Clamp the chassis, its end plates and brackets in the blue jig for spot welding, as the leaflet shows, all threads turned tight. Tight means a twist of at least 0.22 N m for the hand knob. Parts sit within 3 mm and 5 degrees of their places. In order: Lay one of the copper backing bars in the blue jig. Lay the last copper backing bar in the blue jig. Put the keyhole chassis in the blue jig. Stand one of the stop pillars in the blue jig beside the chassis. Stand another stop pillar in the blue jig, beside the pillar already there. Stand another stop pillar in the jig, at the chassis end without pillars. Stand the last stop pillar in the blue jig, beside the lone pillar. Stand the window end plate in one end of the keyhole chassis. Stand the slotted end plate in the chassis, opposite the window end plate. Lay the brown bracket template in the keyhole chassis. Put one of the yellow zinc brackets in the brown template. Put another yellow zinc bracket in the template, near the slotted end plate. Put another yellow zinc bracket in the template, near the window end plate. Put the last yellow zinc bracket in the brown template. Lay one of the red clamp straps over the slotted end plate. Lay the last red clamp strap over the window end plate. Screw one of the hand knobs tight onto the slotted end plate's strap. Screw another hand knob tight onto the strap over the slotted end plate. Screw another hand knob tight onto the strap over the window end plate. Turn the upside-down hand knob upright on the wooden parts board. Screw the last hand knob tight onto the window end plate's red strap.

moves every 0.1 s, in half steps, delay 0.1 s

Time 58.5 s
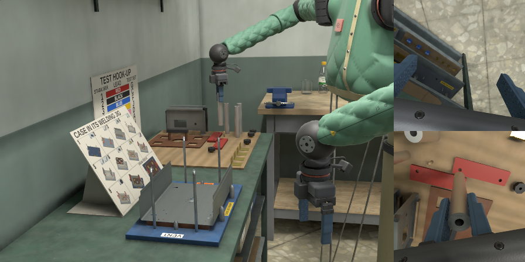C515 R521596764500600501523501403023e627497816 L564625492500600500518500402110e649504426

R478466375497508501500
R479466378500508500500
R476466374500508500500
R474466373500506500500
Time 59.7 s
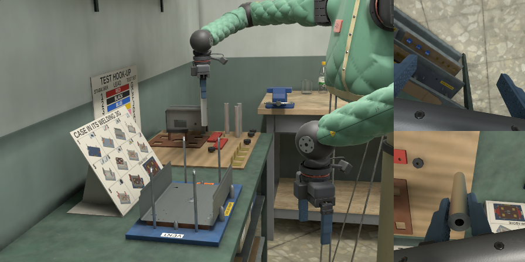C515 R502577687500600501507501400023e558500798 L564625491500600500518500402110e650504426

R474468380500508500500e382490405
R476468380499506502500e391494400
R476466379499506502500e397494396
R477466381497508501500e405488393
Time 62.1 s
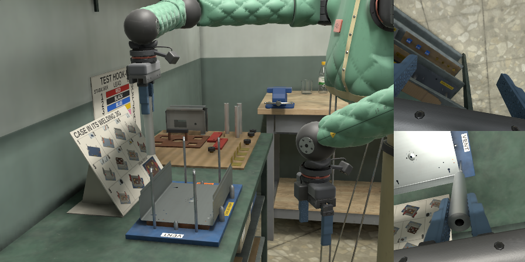C515 R466562538500600501477501403023e492496664 L564625491500600500518500402110e650504426

R501524507
R503508503
hold
hold
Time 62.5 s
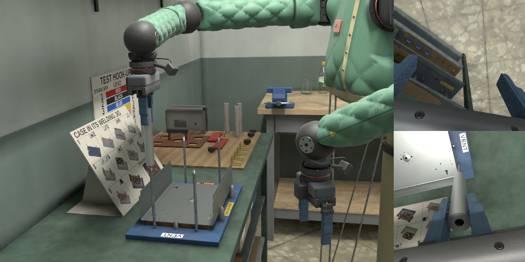C515 R465567538500600500477500403023e492499663 L564625491500600500518500402110e650504426

hold
hold
R501496507
R500496509
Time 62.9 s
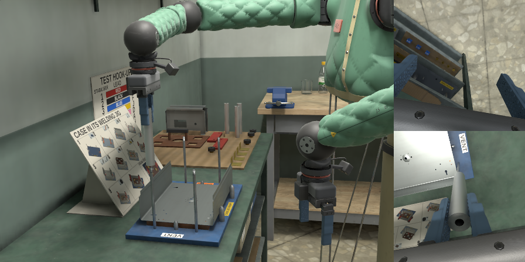C515 R466567538500600500477500403023e492499663 L564625491500600500518500402110e650504426

hold
hold
hold
R503496503
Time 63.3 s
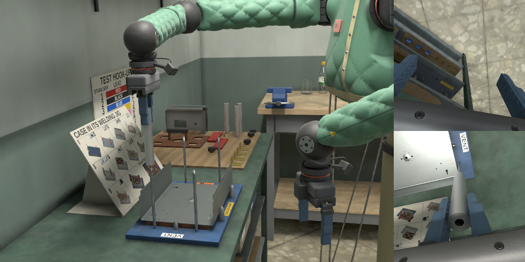C515 R465567539500600500477500403023e492499663 L564625491500600500518500402110e650504426

R503500503
R503504503
R501506503
R500506504
R503506503
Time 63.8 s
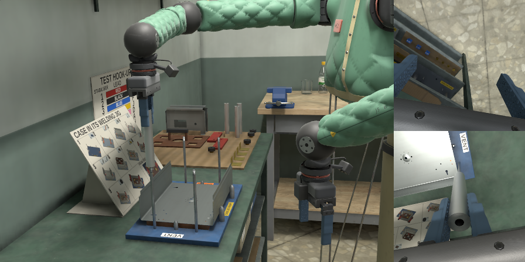C515 R465568539500600500477500403023e492500663 L564625491500600500518500402110e650504426

R503508503
R503508503
R503506503
hold
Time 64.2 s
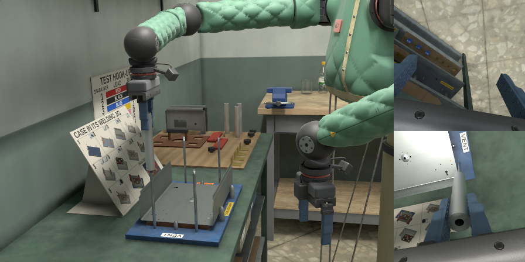C515 R465571539500600500477500403023e492501663 L564625491500600500518500402110e650504426

hold
R501496503
hold
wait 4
R504514502
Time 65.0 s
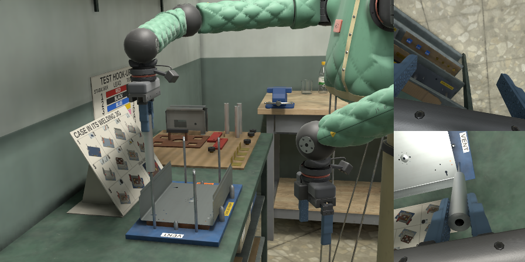C515 R465572539500600500477500403023e492502663 L564625491500600500518500402110e650504426

R504536502e505524474
R503560503e506534476
R501570503
R503578503
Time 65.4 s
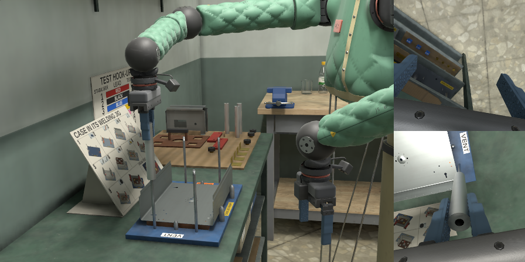C515 R465579539500600500477500403023e492505662 L564625491500600500518500402110e650504426

R503580503497500501500
R503578503e511554479
R503576503e512548472
R503566503e512542468
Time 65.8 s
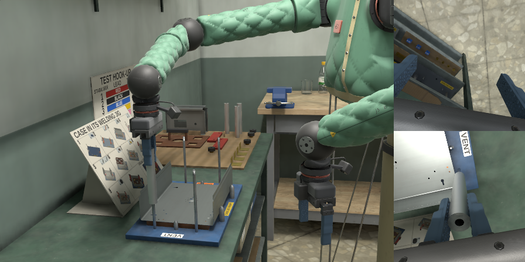C515 R466595539500600499477499403023e493515661 L564625491500600500518500402110e650504426

R501554503
R501538503
R501532503
R501526503
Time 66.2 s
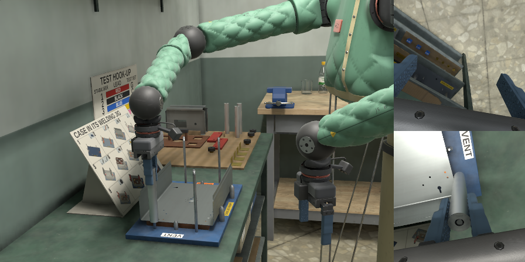C515 R466610539500600499477499403023e495522659 L564625491500600500518500402110e650504426

R503522503
R503512503
hold
hold
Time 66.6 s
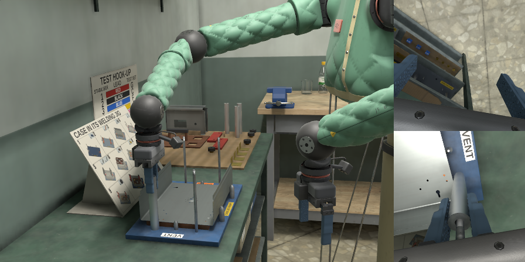C515 R466614539500600499477499403023e495525659 L564625491500600500518500402110e650504426

R501500503499500502513
hold
hold
hold
